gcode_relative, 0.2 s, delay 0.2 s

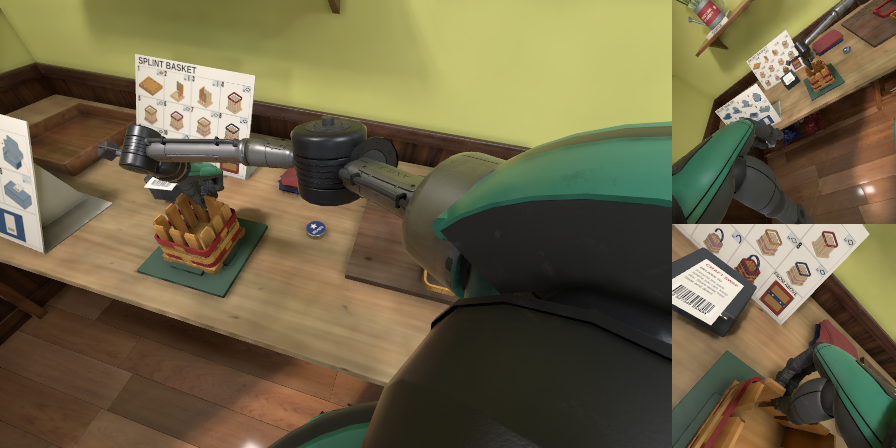R 645 -189 101, -6 2 -100, 53 -85 -4, 0, tips 15 39 124, 24 54 125, 6 54 124, -10 43 56, -22 42 51. L 361 457 487, 0 1 -100, -66 75 1, 96, tips 15 12 123, 21 -106 124, 4 -106 125, -13 -107 122, -28 -104 102. Base. Head -44 45. Camera 85 -56 568, 47 -49 -73, -69 -72 4

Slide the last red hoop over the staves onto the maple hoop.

T1 G91 G1 X-0.7 Y-0.3 Z-0.2 A0.0 B0.0 C0.0 S2.7
T1 M100 (thumb) 0.0 -5.0 1.0
T1 M100 (index) 0.0 2.2 0.0
T1 M100 (middle) 0.1 2.0 0.0
